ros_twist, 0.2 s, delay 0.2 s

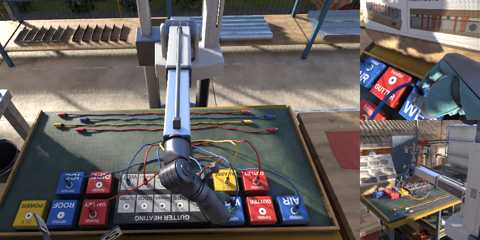R 850 113 97, -37 66 -65, 93 24 -29, 0, tips 16 45 121, 16 61 122, 7 33 70, -8 28 63, -17 31 56. Base. Camera 1138 -63 849, -64 4 -77, 6 100 0

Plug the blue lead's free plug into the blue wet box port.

twist: {linear: {x: 0.000, y: 0.000, z: -0.010}, angular: {x: 0.00, y: 0.00, z: 0.00}}
gripper: {position: 0.000}
thumb: {thumb_x: 0.000, thumb_y: 0.000, thumb_z: 0.000}
index: {index_x: 0.000, index_y: 0.000, index_z: 0.000}
middle: {middle_x: 0.000, middle_y: 0.000, middle_z: 0.000}
ring: {ring_x: 0.000, ring_y: 0.000, ring_z: 0.000}
little: {little_x: 0.000, little_y: 0.000, little_z: 0.000}
cmd_vel: {linear: {x: 0.000, y: 0.000}, angular: {z: 0.00}}
